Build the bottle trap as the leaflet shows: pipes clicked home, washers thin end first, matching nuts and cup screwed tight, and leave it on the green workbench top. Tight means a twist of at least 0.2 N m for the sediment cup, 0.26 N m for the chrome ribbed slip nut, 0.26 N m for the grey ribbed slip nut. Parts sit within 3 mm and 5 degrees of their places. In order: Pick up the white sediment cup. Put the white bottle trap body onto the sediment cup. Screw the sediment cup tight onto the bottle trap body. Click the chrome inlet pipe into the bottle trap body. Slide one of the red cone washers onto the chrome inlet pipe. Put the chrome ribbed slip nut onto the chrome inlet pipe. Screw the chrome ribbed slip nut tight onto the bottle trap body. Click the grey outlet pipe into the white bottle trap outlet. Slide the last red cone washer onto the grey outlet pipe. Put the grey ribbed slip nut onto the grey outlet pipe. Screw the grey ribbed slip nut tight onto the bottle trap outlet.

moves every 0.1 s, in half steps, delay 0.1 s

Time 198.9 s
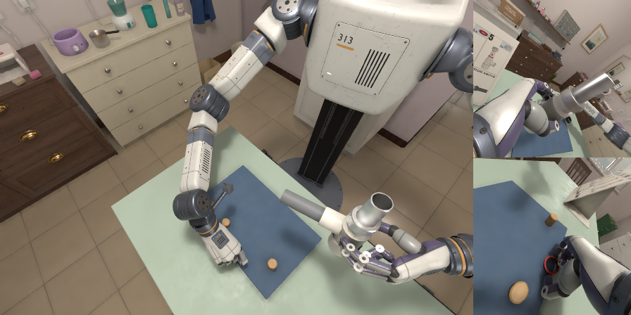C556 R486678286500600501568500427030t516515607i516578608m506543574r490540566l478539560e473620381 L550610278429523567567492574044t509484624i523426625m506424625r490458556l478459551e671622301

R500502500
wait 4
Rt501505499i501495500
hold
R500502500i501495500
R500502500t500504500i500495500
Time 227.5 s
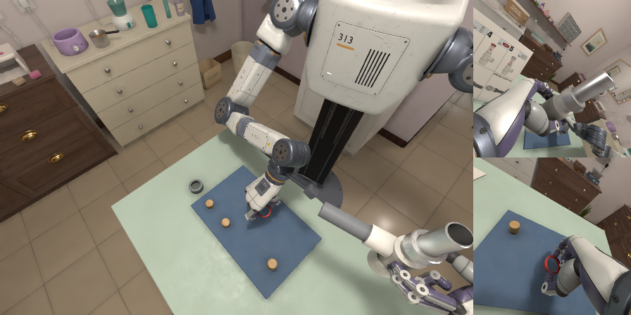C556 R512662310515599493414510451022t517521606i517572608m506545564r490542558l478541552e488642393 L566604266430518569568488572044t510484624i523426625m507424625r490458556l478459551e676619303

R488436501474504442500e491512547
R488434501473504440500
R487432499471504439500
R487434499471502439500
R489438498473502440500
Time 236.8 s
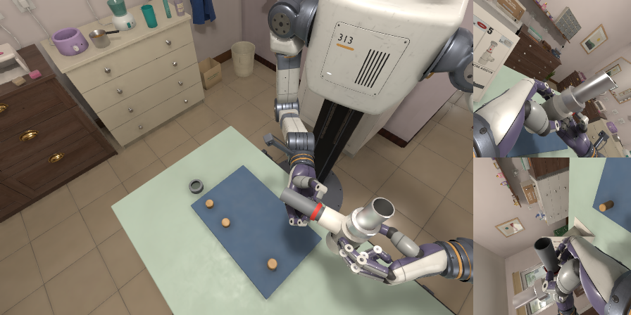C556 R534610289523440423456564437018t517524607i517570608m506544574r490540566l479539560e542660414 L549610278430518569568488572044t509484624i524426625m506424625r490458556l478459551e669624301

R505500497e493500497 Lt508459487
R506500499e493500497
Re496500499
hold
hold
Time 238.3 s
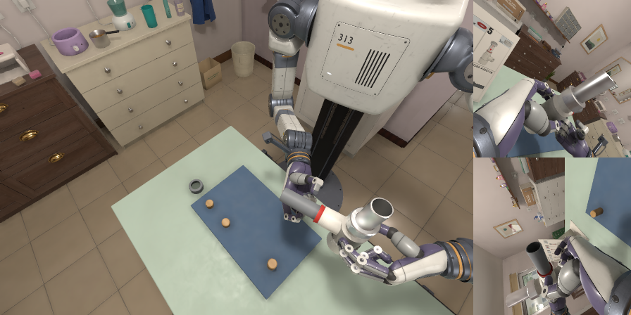C556 R532617296525444421453564439031t516515607i516579608m506544574r490540566l479539560e537661421 L549610278430518569568488572044t510485624i524426625m506424625r490458556l478459551e669624301

R422544537544516554500e409492533
R415542524547516560500e397486516
R410542519548512562500
R410540517548506563500
R408536517548500563500
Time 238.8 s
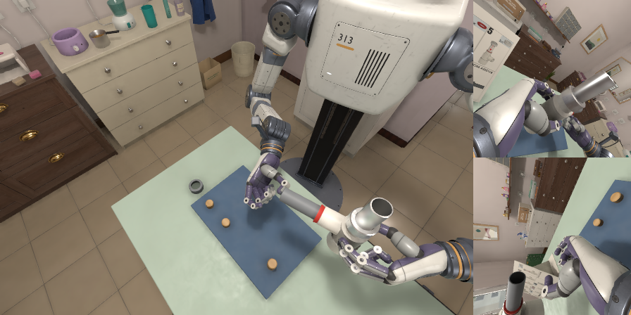C556 R510631304531496405417547471030t516516607i516578608m506544574r490540566l479539560e508656431 L549610278430518569568488572044t510485624i524426625m506424625r490458556l478459551e669624301

R405532522548496563500e367442508
R408526528548492562500e370428513
R407522536550486561500
R411516543551480559500
R419512550551474557500
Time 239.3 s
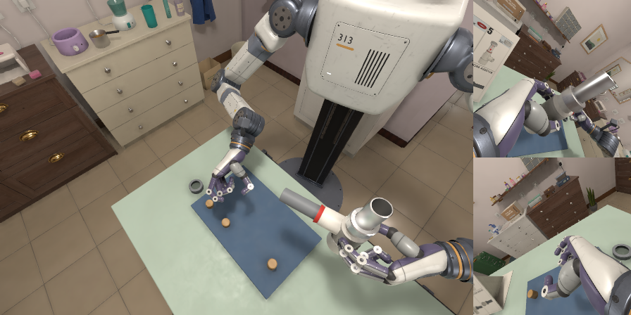C556 R486640312527551418404508474030t516516607i516578608m506544574r490540566l479539560e477638435 L549610278430518569568488572044t510485624i524426625m506424625r490458556l478459551e669624301

R426508554552470554500
R432508557551466550500e425390534
R437508560553464546500
R439510562556460541500
R443512557557458537500
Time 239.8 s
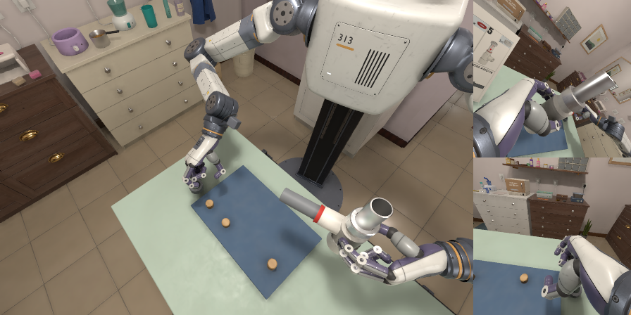C556 R470643326516587452416487448030t516516607i516578608m506544574r490540566l479539560e462617442 L549610278430518569568488572044t510485624i524426625m506424625r490458556l478459551e669624301

R441518549558456533500
R443532541553458528500
R455550530541466520500
R471564518527478513500
R486566509513490505500
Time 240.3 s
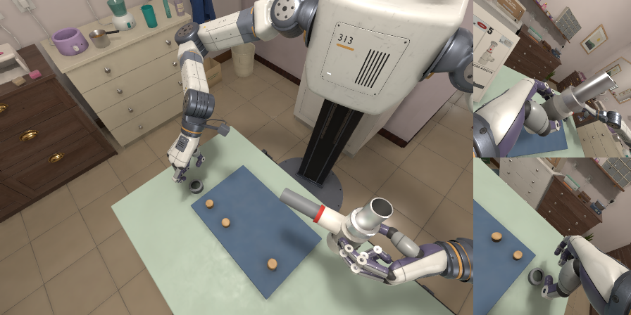C556 R455654339501600498442499419030t516516607i516578608m506544574r490540566l479539560e456605442 L549610278430518569568488572044t510485624i524426625m506424625r490458556l478459551e669624301

R496558503
R500542502
R502526500500500502500
hold
hold
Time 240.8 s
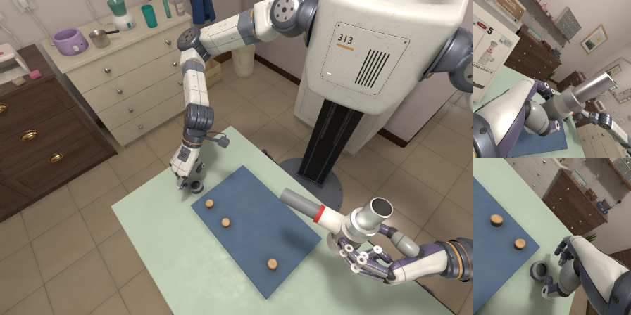C556 R455664339500600500443500418030t516516607i516578608m506544574r490540566l479539560e458608442 L549610278430518569568488572044t510485624i524426625m506424625r490458556l478459551e669624301

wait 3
Rt501499503i500503505m500500503 Lt506459487i498520494m500519494
Rt502492511i501511513m499503519
Rt501483515i502520516m498524541
Rt499476512i507519511m499547544
Rt499480505i507512504m501558530
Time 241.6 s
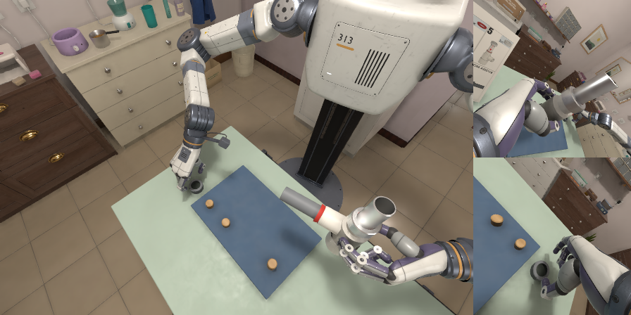C556 R455663339500600500443500418046t517508618i516591621m505547595r490540566l479539560e458608442 L549610278430518569568488572044t508484624i525427625m507424625r490458556l478459551e669624301

Rt500490501m502536511 Lt509459487i497519495
Rt499496499i502503500m501521501
Ri501503500
hold
hold
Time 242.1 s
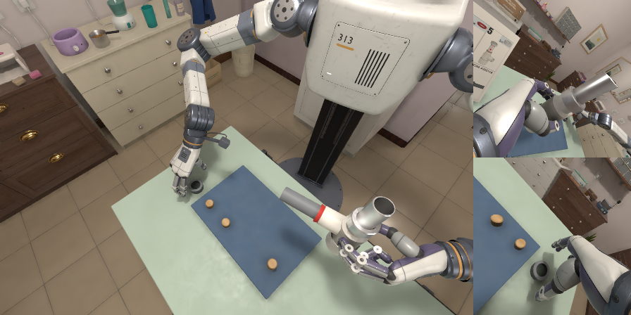C556 R455663339500600500443500418096t515488623i524606624m506606625r490540566l479539560e458608442 L549610278430518569568488572044t509485624i524427625m507424625r490458556l478459551e669624301

hold
hold
hold
Lt509459487
hold
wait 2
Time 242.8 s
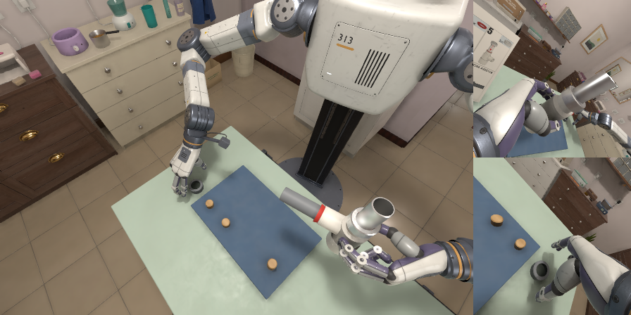C556 R455663339500600500443500418096t515488623i524604625m506606625r490540566l479539560e458608442 L549610278430518569568488572044t510485624i524426625m507424625r490458556l478459551e669624301

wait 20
R500512500t500511502i500494501m500494500
R500522502t500516502i500488501m500488500
R500528502t500510501i500490500m500488500
R498526500t500505500m500489500
R500526500t500503500i500501499m500495500
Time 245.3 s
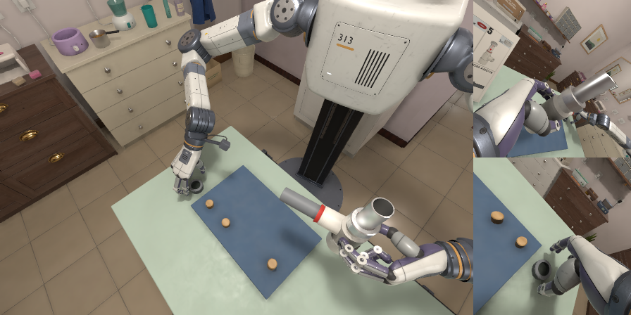C556 R455668339500600500443500418077t515501624i523592626m506595625r490540566l479539560e458610442 L549610278430518569568488572044t510485624i524426625m507424625r490458556l478459551e669624301

R500526500t500502500m501500500
R500526500t500509500i500497500m500498500r500500499l500500499
R500524502t500501500m500498500r500500499l500499500
R500516502t500507500i500497500m500495500l500500499
Rt500497500m500499500r500500501l501500500
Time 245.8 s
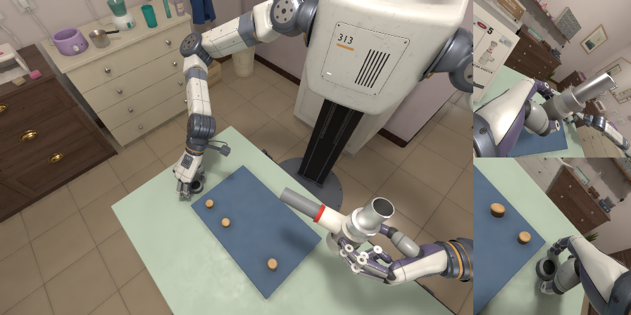C556 R455673339500600500443500418068t515507624i523590626m506590625r490540566l478539559e459612441 L549610278430518569568488572044t510485624i524426625m507424625r490458556l478459551e669624301

Rr500500501
Rt500505500i500495500m500494500
Rt500511500i500489500m500488500
Rt500511500i500489500m500488500
Rt500511500i500489500m500488500
